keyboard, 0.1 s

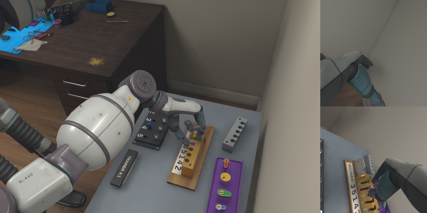R 61 710 566, 23 91 -35, 93 -10 36, 11, tips 21 36 153, 23 79 155, 9 55 85. L 45 346 1106, 67 57 -48, -49 -14 -86, 119, tips 21 13 152, 30 -130 154, 6 -130 154. Camera 1642, -4 71 71, 100 6 0

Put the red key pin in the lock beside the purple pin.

R> a1 r7 w2 x1 middle 0 0 3
